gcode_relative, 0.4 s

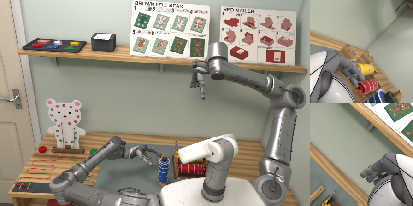R 532 -89 582, 0 0 -100, 100 0 0, 104, tips 9 -10 133, 25 112 135, 6 113 135, -11 113 131. L 586 65 159, -60 -77 -22, -79 61 5, 71, tips 11 -7 134, 25 -94 135, 7 -94 136, -11 -44 71. Base. Camera -487 322 1058, 87 -19 -46, -18 -98 7

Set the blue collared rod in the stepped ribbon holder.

T1 G91 G1 X0.3 Y0.0 Z-0.1
T2 G91 G1 X-5.8 Y-0.5 Z-35.0 A-7.4 B2.3 C-1.6 S71.6
